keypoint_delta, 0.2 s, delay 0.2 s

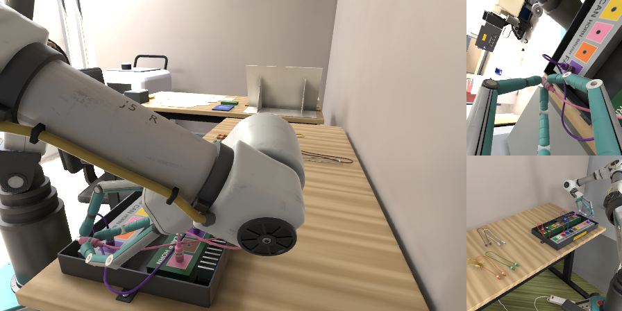R -202 263 336, -82 53 21, 52 85 -14, 12, tips 0 -11 199, 12 5 200, -11 6 200. Base. Camera 346, 1 36 93, 100 -2 0

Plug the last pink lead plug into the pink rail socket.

R499502500507510498495490501t500500500i495500499m504498499 B500500500
